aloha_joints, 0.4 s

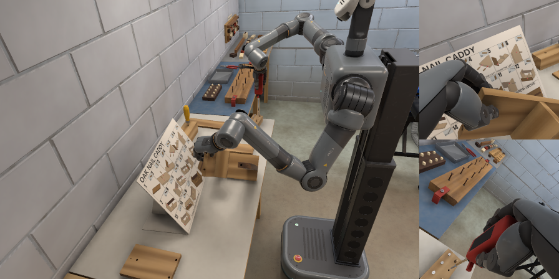R joints 80 90 -81 121 -108 109 -42, 421 -337 254, 0 -6 -100, -5 -100 6, 35, tips 17 22 123, 26 74 124, 6 74 125, -15 70 121. L joints 15 14 15 120 39 -94 10, 558 275 240, 5 -39 -92, -99 9 -9, 9, tips 16 -35 123, 25 -61 124, 6 -60 124, -14 -59 121. Torso joints 759. Base. Camera 308 1095 892, 23 -79 -57, -97 -22 -8
[0.262, 0.249, 0.262, 2.090, 0.672, -1.644, 0.168, 0.09, 0.016, -0.035, 0.123, 0.025, -0.061, 0.124, 0.006, -0.060, 0.124, -0.014, -0.059, 0.121, 1.394, 1.573, -1.412, 2.116, -1.884, 1.907, -0.735, 0.37, 0.017, 0.022, 0.123, 0.026, 0.074, 0.124, 0.006, 0.074, 0.125, -0.015, 0.070, 0.121, 0.759, 0.000, 0.000, 0.000]

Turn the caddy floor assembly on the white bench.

[0.259, 0.254, 0.521, 1.822, 0.978, -1.594, 0.009, 0.00, 0.025, -0.081, 0.093, 0.023, -0.032, 0.109, 0.006, -0.044, 0.116, -0.013, -0.051, 0.118, 1.395, 1.574, -1.411, 2.117, -1.883, 1.909, -0.736, 0.21, 0.024, 0.072, 0.098, 0.026, 0.054, 0.119, 0.006, 0.048, 0.114, -0.017, 0.065, 0.120, 0.759, 0.000, 0.000, 0.000]
